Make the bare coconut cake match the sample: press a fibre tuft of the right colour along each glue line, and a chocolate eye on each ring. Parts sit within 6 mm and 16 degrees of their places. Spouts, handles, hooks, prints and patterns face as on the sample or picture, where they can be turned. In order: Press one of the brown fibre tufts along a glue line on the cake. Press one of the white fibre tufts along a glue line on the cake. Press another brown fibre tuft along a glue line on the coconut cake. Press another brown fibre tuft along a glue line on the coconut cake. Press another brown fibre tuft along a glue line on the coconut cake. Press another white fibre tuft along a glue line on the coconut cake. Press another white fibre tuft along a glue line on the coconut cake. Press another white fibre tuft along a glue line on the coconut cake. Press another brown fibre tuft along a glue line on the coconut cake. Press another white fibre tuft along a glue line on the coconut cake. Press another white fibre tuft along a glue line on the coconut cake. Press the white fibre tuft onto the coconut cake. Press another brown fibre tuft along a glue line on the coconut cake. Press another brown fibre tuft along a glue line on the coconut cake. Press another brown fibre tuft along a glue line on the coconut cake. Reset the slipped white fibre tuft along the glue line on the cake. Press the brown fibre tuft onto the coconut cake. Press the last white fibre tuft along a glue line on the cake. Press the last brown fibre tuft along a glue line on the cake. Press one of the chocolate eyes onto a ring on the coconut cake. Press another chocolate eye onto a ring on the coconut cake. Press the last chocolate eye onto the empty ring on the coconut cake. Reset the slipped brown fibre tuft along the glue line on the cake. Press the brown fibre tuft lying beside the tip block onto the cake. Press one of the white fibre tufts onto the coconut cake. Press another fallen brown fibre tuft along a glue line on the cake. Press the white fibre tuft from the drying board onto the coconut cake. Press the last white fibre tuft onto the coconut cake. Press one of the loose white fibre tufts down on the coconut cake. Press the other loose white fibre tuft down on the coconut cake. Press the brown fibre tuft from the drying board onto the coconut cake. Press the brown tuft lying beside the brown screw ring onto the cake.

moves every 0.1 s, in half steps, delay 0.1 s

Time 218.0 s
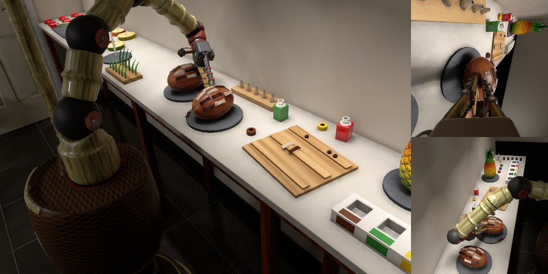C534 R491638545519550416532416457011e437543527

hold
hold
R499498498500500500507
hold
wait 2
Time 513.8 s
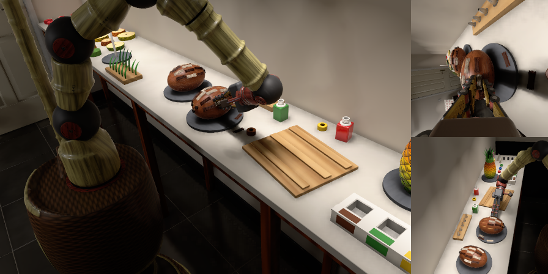C534 R500640511454549574527587460018e460529457

hold
R503492490
R508488484498500499500
R512486485493498496500
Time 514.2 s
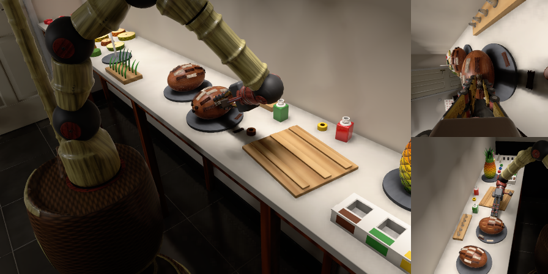C534 R501638509454549574528587459018e460529456

R517488490490494491500
R523488500486490484500
R525492507480490480500
R524496512476488479500
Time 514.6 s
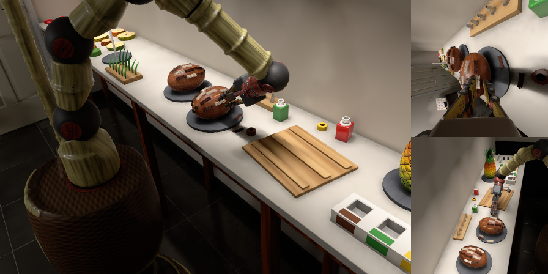C534 R506637509456561565539579452018e457526458

R521498514475488477500
R521502516476488475500
R517506515477486476500
R513510514475486477500
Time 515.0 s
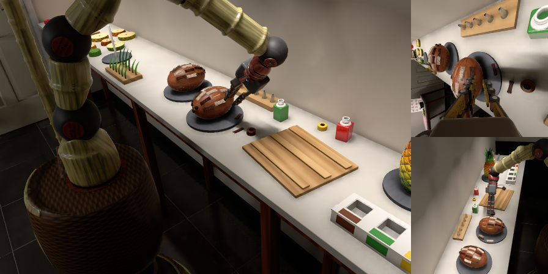C534 R511638512462579548556561444018e453523464

R512512511475488477500
R510514511476488475500
R508518510476488475500
R506520510477488477500
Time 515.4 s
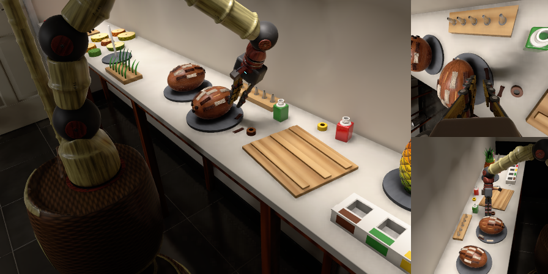C534 R513642514472591531569542441018e449521468

R504522509477488477500
R502524507479488478500
R500522506480488480500
R501518502485492486500
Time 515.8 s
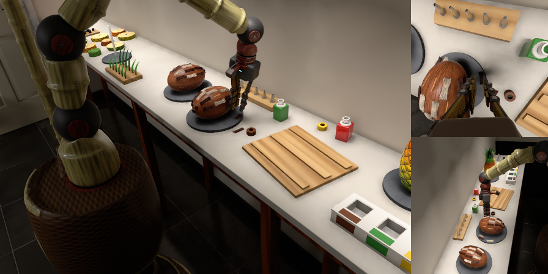C534 R515648517486598511581517443018e444520474

R499512502490494489500
R498508499
R499502498497500497500
hold
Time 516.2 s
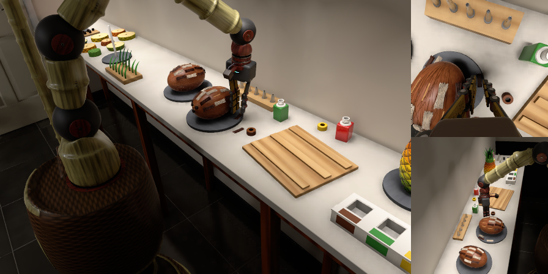C534 R515650517491599506583510445018e443520476

hold
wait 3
R500496494
hold
hold
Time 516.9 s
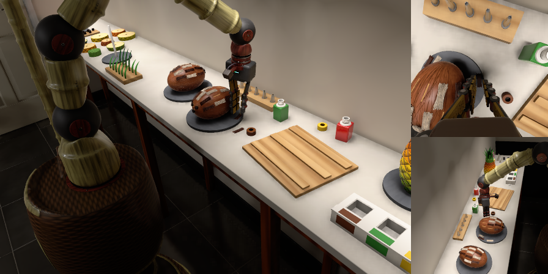C534 R515650517491599505583510445018e443520476

R499498498
hold
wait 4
R496508501498500493500
R491518504494500490500
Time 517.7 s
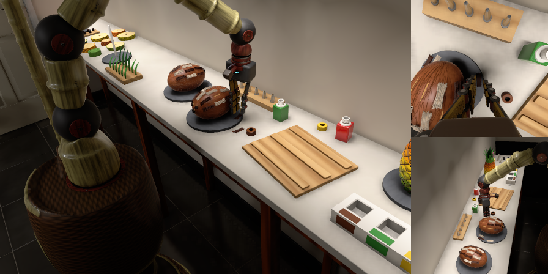C534 R515651517493600504583508444018e443520476

R491518504496498493500
R498512499
R499506496
hold
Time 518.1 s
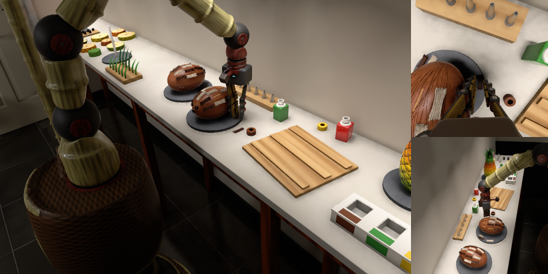C534 R514655518496600502583504445018e442521478

hold
hold
R498498499
hold
